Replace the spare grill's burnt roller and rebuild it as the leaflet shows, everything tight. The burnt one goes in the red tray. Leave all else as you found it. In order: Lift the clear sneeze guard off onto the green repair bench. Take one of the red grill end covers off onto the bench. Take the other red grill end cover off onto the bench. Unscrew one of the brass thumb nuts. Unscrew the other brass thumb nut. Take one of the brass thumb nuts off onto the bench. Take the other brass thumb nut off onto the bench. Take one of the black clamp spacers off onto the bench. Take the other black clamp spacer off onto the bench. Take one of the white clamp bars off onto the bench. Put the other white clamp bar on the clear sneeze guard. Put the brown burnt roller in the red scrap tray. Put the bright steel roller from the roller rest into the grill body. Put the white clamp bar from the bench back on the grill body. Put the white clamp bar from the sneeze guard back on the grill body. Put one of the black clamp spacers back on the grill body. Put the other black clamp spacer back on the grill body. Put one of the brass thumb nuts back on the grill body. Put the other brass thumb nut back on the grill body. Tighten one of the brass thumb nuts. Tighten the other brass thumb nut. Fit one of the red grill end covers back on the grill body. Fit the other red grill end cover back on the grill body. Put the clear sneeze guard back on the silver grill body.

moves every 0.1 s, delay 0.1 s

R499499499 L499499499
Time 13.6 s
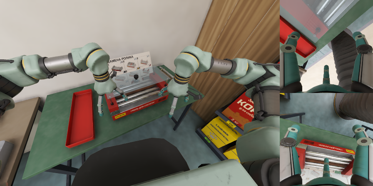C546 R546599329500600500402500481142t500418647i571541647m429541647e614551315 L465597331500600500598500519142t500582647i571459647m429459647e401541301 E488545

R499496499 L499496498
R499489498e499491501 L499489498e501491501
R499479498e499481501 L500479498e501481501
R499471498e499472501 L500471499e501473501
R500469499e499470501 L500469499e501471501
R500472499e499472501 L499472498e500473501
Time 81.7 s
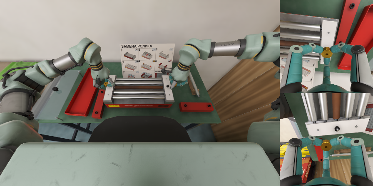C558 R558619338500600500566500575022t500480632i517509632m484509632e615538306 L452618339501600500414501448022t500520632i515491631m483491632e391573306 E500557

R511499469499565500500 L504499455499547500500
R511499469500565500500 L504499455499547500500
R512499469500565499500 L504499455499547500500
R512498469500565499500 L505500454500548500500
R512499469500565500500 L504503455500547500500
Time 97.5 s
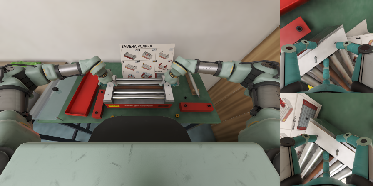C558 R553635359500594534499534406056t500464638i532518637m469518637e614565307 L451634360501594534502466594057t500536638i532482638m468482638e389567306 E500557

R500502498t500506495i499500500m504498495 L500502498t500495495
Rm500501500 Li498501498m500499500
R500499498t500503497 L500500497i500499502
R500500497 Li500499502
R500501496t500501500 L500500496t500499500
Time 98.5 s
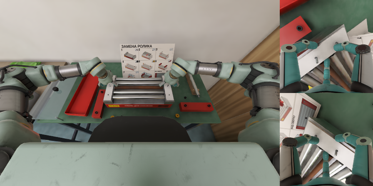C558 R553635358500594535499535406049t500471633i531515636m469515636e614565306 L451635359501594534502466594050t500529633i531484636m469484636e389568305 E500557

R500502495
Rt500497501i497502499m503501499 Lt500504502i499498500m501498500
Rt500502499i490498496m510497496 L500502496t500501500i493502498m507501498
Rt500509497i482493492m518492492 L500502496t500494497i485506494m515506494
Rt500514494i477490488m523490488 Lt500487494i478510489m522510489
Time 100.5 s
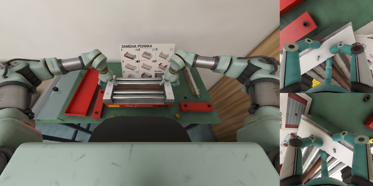C558 R553635356500599514500514401036t500482629i530508634m471507634e611563310 L451635357500599514502486599037t500518629i529492634m471493634e393565309 E500557

R500498499
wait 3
L500497498
hold
R500497499
hold
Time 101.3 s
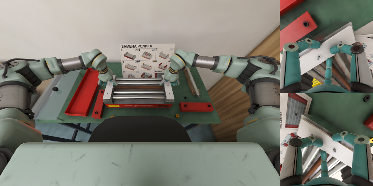C558 R553635356500599514500514401036t500482629i530508634m471507634e611562310 L451635357500599514502486599037t500518629i529492634m471493634e393565309 E500557

hold
hold
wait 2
R500496498503500501500 L500495499504501501500e499497500
R500493498506499501500 L501491499508501501500e497494499
R500490498506499501500 L501486498508501501500
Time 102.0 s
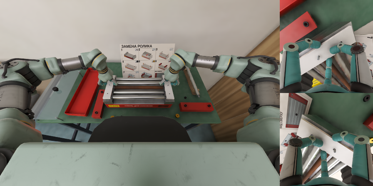C558 R553634356500599515500515401036t500482629i530508634m471507634e611562309 L451634357500599514502486599037t500518629i529492634m471493634e393564309 E500557

R500487498 L500482498
R500486499 L500478499
R500484499 L498475499
R500481499 L490469497
R501476499 L478465494
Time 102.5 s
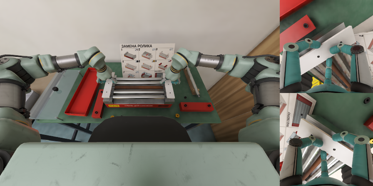C558 R553629356499598520500520402036t500482629i530508634m471507634e613560308 L451627357499598521503479598037t500518629i529492634m471493634e391560308 E500557

R507471501 L459472490
R515469504 L442484487
R529476510 L430494485
R542486516 L425498484
R551496519 L425499484
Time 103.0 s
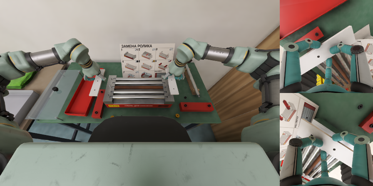C558 R557619358499598520500520402036t500482629i530508634m471507634e616554307 L433618354499598522503479598037t500518629i529492634m471493634e379554297 E500557

R554503520 L426498484
R552513518500501500500 L426498484
R547524516 L425498484
R535536511 L425498484
R523546507 L425498484
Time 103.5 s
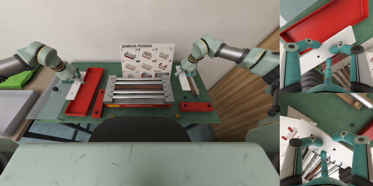C558 R578622366499598519500519402036t500482629i530508634m471507634e623555300 L401618348500598521503479598037t500518629i529492634m471493634e365553275 E500557

R513552503e494527502 L425499484
R506555501e491528504 L426502484
R502556499e489530504 L433514485
R500555499e487530505 L443530487
R501550499 L462547491
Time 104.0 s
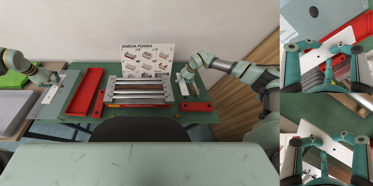C558 R584644368499598519499519402036t500482629i530508634m471507634e622566300 L370620343500598521503479598037t500518629i529492634m471493634e360553261 E500557

R500543499 L480557495500501501500
R501533498 L493554498
R501523498 L499544498
R501515498 L501529498
R501510499i479495490m520496490 L502518498i479505490m521504490
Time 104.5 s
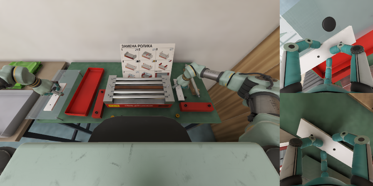C558 R584662368499598519499519402036t500482629i530508634m471507634e618576300 L360641341500598521504479598037t500518629i529492634m471493634e361558262 E500557

R501505499501500500500t500497501i483498494m516498494 L501508499t500503502i484503494m516502494
R501501500t500490505i493503500m506504500 L501502500501500500500t500511507i494497500m506496500
R500498501502500500500t500483508i502509503m498509503 L501498501502500499500t500516507i502491503m498491503
R500497501502500500500i504509504m496510504 L501496501t500514507i504490504m496490504
R500497500502500500500i503509503m497509503 L501497500i503491503m496490503
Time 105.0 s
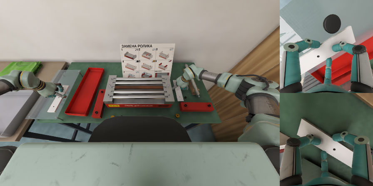C558 R584664369500598521499521402044t500473634i530510636m470510635e617578301 L360646341500598522504478597045t500528634i530490636m470490635e361560263 E500557

R501498500502500500500t500497501i503508502m498507502 L501498500501500500500i503492503m497492503
R501499500502500500500i502508502m499507502 L501499500501500500500i501492502m498492502
Ri502507501m499506501 Lt500501500i501493501
R501500499501500499500m499505501 L501500499501500499500
R501500498501500499500i501504501
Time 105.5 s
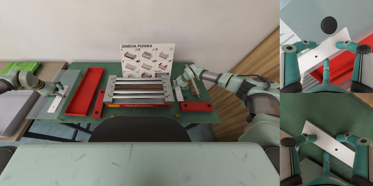C558 R584663370500597524500524403057t500464637i532519638m468519638e617577300 L360645343500597524504476597057t500536638i532481638m468481638e361560263 E500557

hold
R501501498t500499501i501501501m499502501
Rm499501501 Li501498501
Ri500500501m499500501 Lm498499501
Ri500499501 Li500499501
Rm499499501
Ri500498500 L501496498i500499501m499500501
Rm500499500 L501487498i501500501
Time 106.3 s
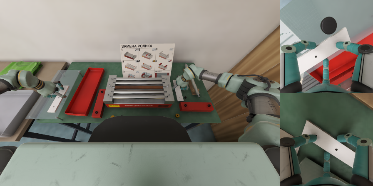C558 R584663370500597524500524403059t500463638i532521638m468520638e618577300 L360645343501597525504475597058t500536638i532480638m468480638e361560263 E500557

R501501499i500498500m500499500 L501478499
Rm500498500 L501469499i500502500m501502500
L501469499i499502499m501502499
Ri500499500 L501473499
L501482499
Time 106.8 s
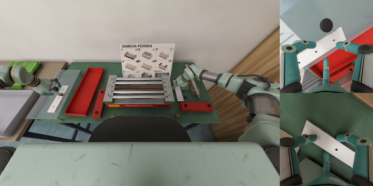C558 R584663370500597524500524403057t500463638i532519638m468519638e618577300 L360637342501597525504475597058t500536638i532481639m468481639e360557261 E500557

Ri500499500 L501490499
hold
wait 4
L502498500
hold
hold
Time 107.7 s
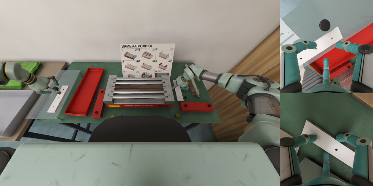C558 R584663370500597524500524403057t500463638i532518638m468518638e618577300 L360633342501597524504476597057t500536638i532482638m468482638e360556260 E500557

hold
hold
Lt500506504i505497504m495497504
Lt500521509i517490509m483490509
Lt500535509i526485509m474485509
Lt500536504i532482504m468482504
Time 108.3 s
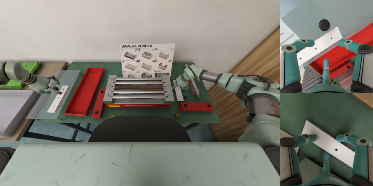C558 R584663370500597524500524403057t500463638i532518638m468518638e618577300 L361632343501597524504476597082t500550645i542476645m458476645e360556260 E500557

Ri500501500 Li524486500m476486500
Lt500512499
Lt500504499
Rm501500501 Lt500502500
hold
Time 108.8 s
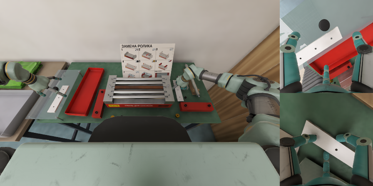C558 R584663370500597524500524403057t500463638i532518638m468518638e618577300 L361633343501597524504476597142t500582647i571459646m429459646e360556260 E500557

L502490499
Ri499500500 L503478499t500499500i499501500m501501500
L513466500t500490500i492505500m508505500
L528459501499500500500t500488500i489506500m511506500e500489503
Rm500501500 L545464502498500501500t500490499i490506500m510506500e501490510
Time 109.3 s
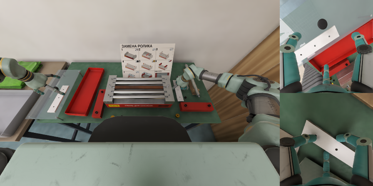C558 R584663370500597524500524403057t500463638i532518638m469518638e618577300 L363626343501597525504475597136t500576647i566462647m434462647e360555259 E500557

L560476503497500501500t500492500i490506500m510506500
Rm500501500 L570489503496500500500t500494500i490506500m510506500
L575495503496499500500t500495500i490506500m510506500
L576497503496499500500t500494500i490506500m510506500
L576498503496500500500t500493500i490506500m510506500
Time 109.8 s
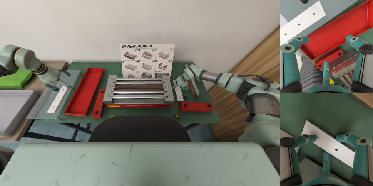C558 R584663370500597524500524403057t500463638i531518638m468518638e618577300 L388618344500598520503480598104t500564647i550471647m450471647e361553265 E500557

Ri501500500 L576499503496500500500t500492500i490506500m510506500e519500546
L576499503496500500500t500491500i490506500m510506500
L576498503496500500500t500491500i490506500m510506500
L576498503496500500500t500491500i489506500m511506500
Rm500501500 L576498503496500499500t500492500i489506500m511506500
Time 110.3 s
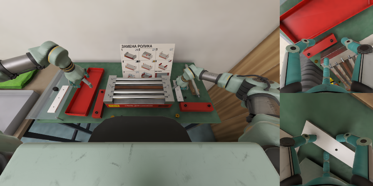C558 R584664370500597524500524403057t500463638i532518638m468518638e618577300 L420618345500599515503485599073t500551647i536480647m464480647e370553284 E500557

L576499503496500499500t500489500i489506500m511506500
Ri499500500 L576499503496500500500t500488500i495503500m505503500
L575499503496499500500t500487500i495502500m504503500
Rm500501501 L575499503496499500500t500487500
L575499503t500496499i493504498m507504498
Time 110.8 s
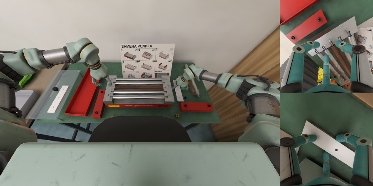C558 R584664370500597524500524403057t500463638i531518638m468518637e617577300 L451618347500600509502491600045t500534647i524486647m475486647e388555306 E500557

Ri500500501 L575499502497500500500t500490496i485509494m515509494
L575498503497500500500t500497500i501500500m500499500
L575498503496500500500
Rm501501501 L575498503496500499500m492495503
L568503502497500499500
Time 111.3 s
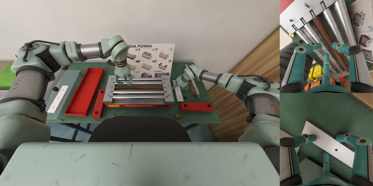C558 R584664370500597524500524403057t500463638i531518638m468518638e617577300 L483618348499600503502497600034t500527647i521488646m479488646e414556322 E500557

Ri501501500 L556510501498500499500
L538517501498500500500
L520521500
L507518500
Ri501500500
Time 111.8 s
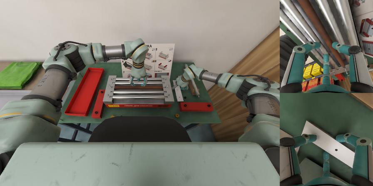C558 R584664370500597524500524403057t500463638i531518638m468518638e617577300 L502624349499600499502501600037t500527647i523487646m477487647e434560328 E500557

Rm502501500
Ri501500500
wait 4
L498500499
L497500498
Rm501501501
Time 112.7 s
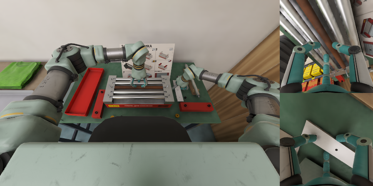C558 R584664370500597524500524403057t500463638i532518638m469518638e617577300 L502626349500600500502500600037t500527647i523487646m477487647e435562327 E500557

hold
hold
Ri501501501 L498509499
L498518499501499499500
Ri500500501m500501501 L498523499
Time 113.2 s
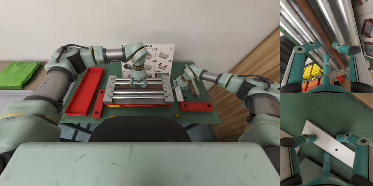C558 R584664370500597524500524403057t500463638i532518638m469518638e617577300 L501628349500600500502500600037t500527647i523487646m477487647e435562327 E500557

L499520499
L499516499
L500513499t500495500i497502500m504502500
Rm500501500 Lt500494500i496502500m504503500
L499504498t500494500i496502500m504503500
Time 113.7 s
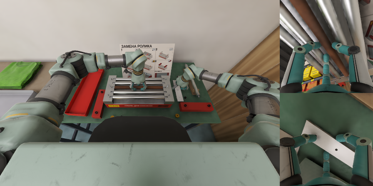C558 R584663370500597524500524403057t500463638i532518638m468518638e617577300 L501636349500600500501500600034t500525647i522487647m478487647e434568326 E500557

Ri500501500 Lt500500499i496503500m505503500
L499501497i496503500
L499501497i495503500m505504500
Li495503499m505504499
Li495504499m505504499
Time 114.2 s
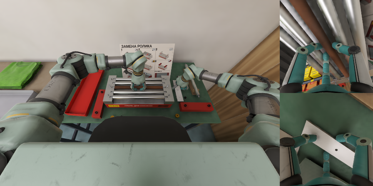C558 R584664370500597524500524403057t500463638i531518638m468518638e617577300 L501637348501600501501499600028t500526647i517489647m483489647e434569326 E500557

Lt500499499i495504499m506504499
hold
Li495504499m505505499
Lt500499500m505505499
Ri501501501 Li495504500m506505499
Lt500499500i495504500m506505499
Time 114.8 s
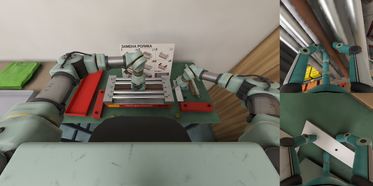C558 R584664370500597524500524403057t500463638i531518638m468518638e617577300 L501637348500600500501500600023t500528647i513491647m488491648e434569326 E500557

Li494505499m507506498
Rm501501501 Li493506498m507506498
Li495505498m504505498
Lt500490497i488509492m512510492
Lt500481492i479515484m521515483
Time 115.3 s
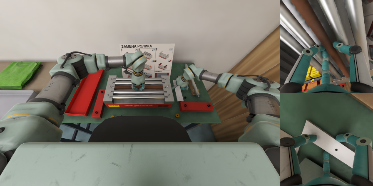C558 R584664370500597525500525403057t500463638i532518638m468518638e617577300 L501637348500600500501500600018t500529647i509492648m492492649e434569327 E500557

Ri501501500 Lt500475489i474518477m527519476
Lt500476489i475517479m525518478
L499495500
L499488500i476517480
L499480500
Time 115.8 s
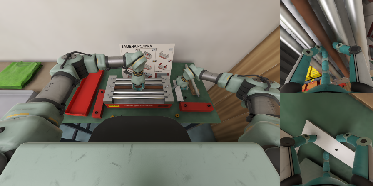C558 R584663370500597524500524403057t500463638i532518638m469518638e617577300 L501637348500600500501500600014t500527647i506493646m495493646e434569326 E500557

Rm500501500 L500473500
L500463500
L500448499
Ri500500501 L499433499
L499423498
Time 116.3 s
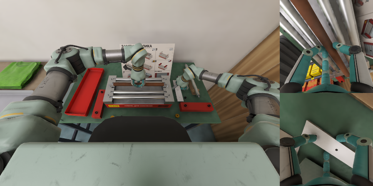C558 R584664370500597524500524403057t500463638i532519638m469519638e617577300 L501625348501600500501500600014t500528647i506493646m495493646e434561327 E500557

L497421498500499500500
L492423499500497500500
L477438502500491500500
L454460506499482500500
L435481509499474500500
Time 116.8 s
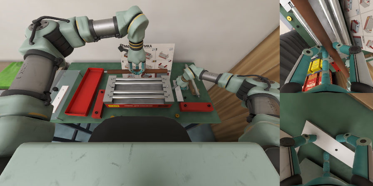C558 R584664370500597524500524403057t500463638i531518638m468518638e617577300 L499595348501600501497499600014t500528647i506494646m495493646e431540327 E500557

L424493511500470500500
L421497511500468500500
L420498511500468500500
Rm500501501 L421498511500468500500
L421499511500468501500
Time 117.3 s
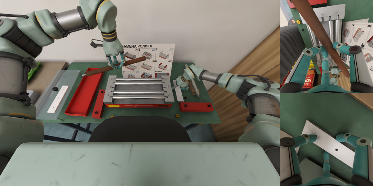C558 R584664370501597524500524403057t500463638i532518638m469519638e617577300 L470590353501600501457500590014t500528647i506494646m495493646e408539319 E500557

L421499511500468501500
L421498511500467501500
L421498511500467500500
L422498511500468500500
L422499511500468501500
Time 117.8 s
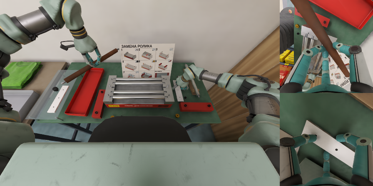C558 R584663370500597524500524403057t500463638i532518638m469518638e618577300 L436590359500600500421500561014t500528647i506494646m495493646e389540307 E500557

L422501511500468501500
Rm499501501 L426510510500470501500
Ri500500499 L434527509500473501500
L450546507501479501500
L469562504501487501500
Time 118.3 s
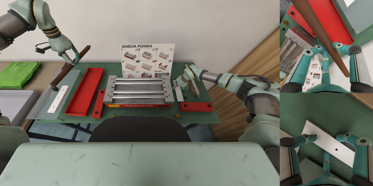C558 R584663370500597524500524403057t500463638i532518638m469518638e618577300 L405594364500600500402500520014t500528647i506494646m495493646e380543298 E500557

Rm498501500 L485571501
Ri499500500 L495575499500498500500
L500575498
L502571498
Ri499500501m498501501 L502561498
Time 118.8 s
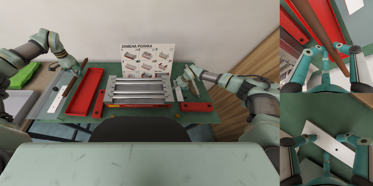C558 R584664370500597524500524403057t500463638i532518637m469518637e618577300 L396624366500600500400500508014t500528647i505494646m495494646e380558297 E500557

L501546499
L501529499
Rm498501501 L501514499
hold
L501499498
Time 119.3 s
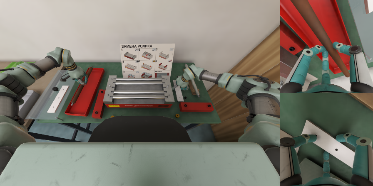C558 R585664370501597524500524403057t500463638i532518638m468518638e618577300 L397643366500600500400500509014t500528647i505494646m495494646e382568298 E500557

Rm498501501
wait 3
L501497499
L502497499
hold
hold
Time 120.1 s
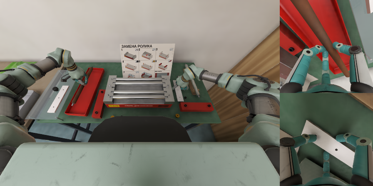C558 R585664370501597524500524403057t500463638i531518638m468518638e618577300 L397643366500600500400500509014t500528647i505494646m495494646e382569298 E500557

hold
L502506500
L502515500501499501500
L502525500
Ri500501500m498501502 L501529500
